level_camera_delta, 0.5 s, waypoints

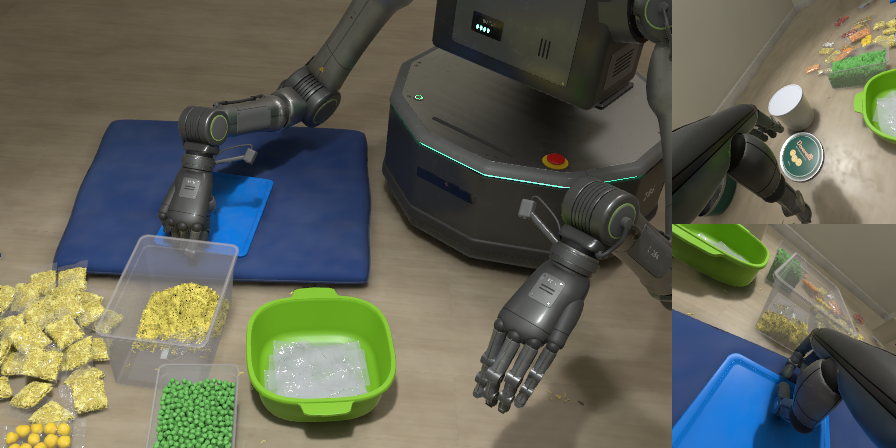R -219 1117 1313, 0 100 1, -22 1 -97, 1, tips 21 41 128, 22 68 130, 8 52 77, -12 48 69, -26 49 62. L 285 895 833, 0 100 0, 67 0 74, 114, tips 18 13 147, 25 -124 148, 5 -125 149, -15 -125 145, -33 -123 122. Camera 1151, 3 62 78, 100 -4 0

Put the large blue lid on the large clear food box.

R505471497488498502499t500504498i501494497m500500499r500502498l500501499 L500500500t500500500i500500500m500500500r500500500
